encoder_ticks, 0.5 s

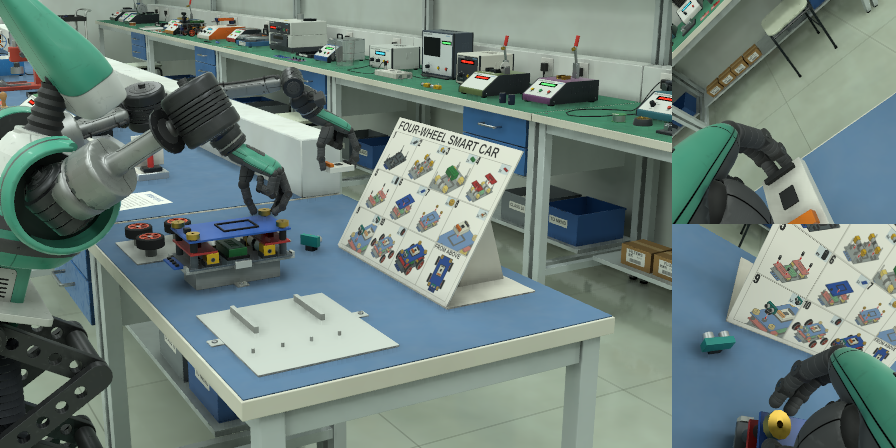R joints 150 40 -113 124 83 -84 101, 501 -105 114, 0 -1 -100, 94 -35 0, 26, tips 14 26 124, 24 66 125, 7 68 125, -10 41 57, -22 42 51. L joints 122 15 -101 38 89 -63 25, 797 163 123, 0 0 -100, -100 -1 0, 59, tips 15 -10 125, 24 -84 125, 6 -84 125, -10 -43 56, -22 -42 51. Torso joints 113. Base. Camera -175 -1779 583, 43 86 -27, 89 -45 -1
3752,2499,763,3454,2987,1091,3195,26,14,26,124,24,66,125,7,68,125,-10,41,57,-22,42,51,3440,2223,899,2477,3059,1336,2333,59,15,-10,125,24,-84,125,6,-84,125,-10,-43,56,-22,-42,51,113,0,0,2048

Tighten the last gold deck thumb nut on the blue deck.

3654,2722,820,3440,3152,1412,2293,30,15,25,125,23,69,125,7,69,125,-10,40,63,-21,39,60,3439,2222,900,2474,3059,1336,2332,44,16,-28,123,24,-76,125,6,-75,123,-11,-42,56,-21,-41,51,113,0,0,2048
